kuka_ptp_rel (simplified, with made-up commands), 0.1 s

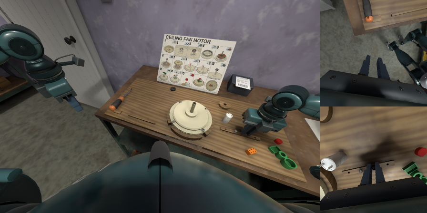R joints 62 87 -74 122 81 -80 57, 339 -382 38, 1 -1 -100, -36 -93 0, 10. L joints 123 70 -114 121 103 -91 3, 371 303 174, 1 0 -100, -71 -71 0, 20. Torso joints 387. Base. Head 0 48. Camera 108 0 463, 67 0 -74, 0 -100 0

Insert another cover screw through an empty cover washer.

R: PTP_REL {A1 0.60, A2 0.10, A3 0.65, A4 0.25, A5 0.70, A6 -1.04, A7 0.26}
R: GRIP(0.0)
